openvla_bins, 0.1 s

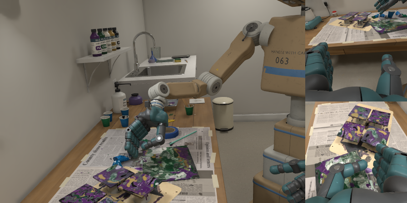R -16 187 1032, -16 86 -48, -95 0 32, 25, tips 0 18 159, 43 69 184, 14 69 184, -14 69 184, -43 69 184. L 390 239 770, -86 45 23, 16 -20 97, 156, tips 0 97 180, 43 -93 183, 14 -93 183, -14 -93 183, -43 -93 183. Camera 1323, -9 -96 -28

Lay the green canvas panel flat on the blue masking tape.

129 136 131 128 128 128 42 128 128 128 128 128 128 128 128 128 128 128 128 128 128 128 128 128 128 128 128 128 255 128 128 128 128 128 128 128 128 128 128 128 128 128 128 128
